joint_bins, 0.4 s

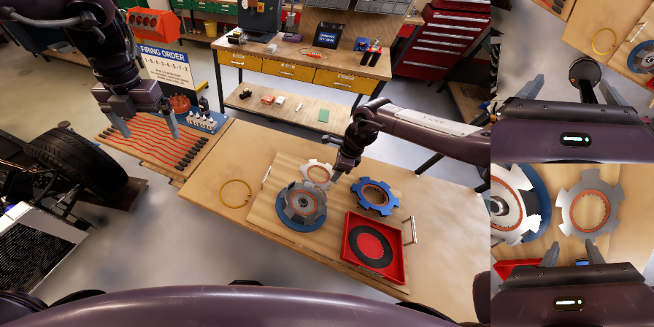R joints 92 45 -112 71 -70 8 50, 557 -340 113, -1 1 -100, 92 -39 -1, 51. L joints 152 39 -135 107 -78 42 143, 451 240 404, 0 0 -100, 0 -100 0, 110. Torso joints 872. Base. Camera 133 2 696, 62 2 -78, 3 -100 0

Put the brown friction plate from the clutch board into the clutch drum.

102 73 122 44 142 149 109 119 128 128 128 129 128 128 128 255 128 128 128 128
